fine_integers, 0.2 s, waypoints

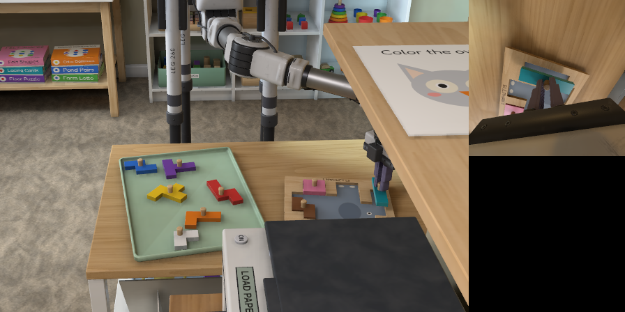R 744 414 72, 0 0 -100, 87 49 0, 12. Base. Camera 2071 99 903, -87 -2 -50, -3 100 1
74359,41438,7209,15844,27122,2,1178,0,0,0

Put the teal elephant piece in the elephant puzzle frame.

74359,41439,6794,15844,27121,1,0,-17,6,0
